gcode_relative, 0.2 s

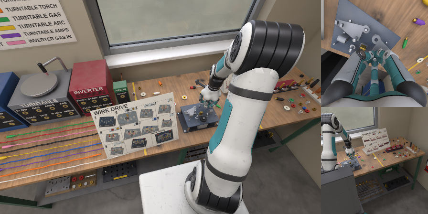R 494 -226 995, 4 -3 -100, -40 -92 1, 3, tips 0 -9 146, 10 -2 147, 6 8 146, -5 8 146, -9 -3 146. Base. Camera 15 168 1702, 59 -14 -80, -23 -97 0

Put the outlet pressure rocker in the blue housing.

G91 G1 X-0.7 Y0.5 Z-9.2 A0.3 B0.8 C-0.5 S26.0
